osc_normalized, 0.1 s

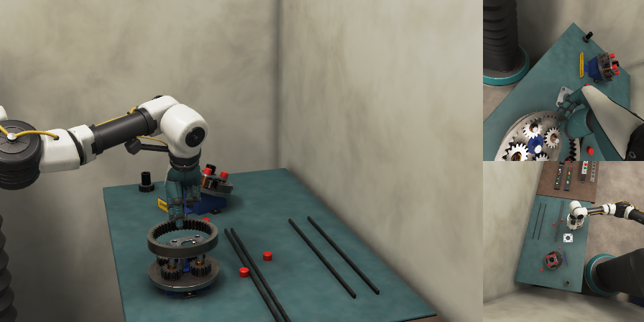R 383 -496 951, -13 -26 -96, 42 86 -29, 6, tips 15 36 124, 23 57 125, 5 58 124, -10 43 56, -22 42 51. Base. Camera -256 -1482 1491, 60 73 -33, 77 -64 -1

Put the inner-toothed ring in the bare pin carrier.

[-0.003, -0.001, -0.044, -0.002, -0.005, 0.010, 1.00, 0.000, 0.000, 0.000, 0.000, 0.000, 0.000, 0.000, 0.000, 0.000, 0.000, 0.000, 0.000, 0.000, 0.000, 0.000, 0.000, 0.000, 0.000]
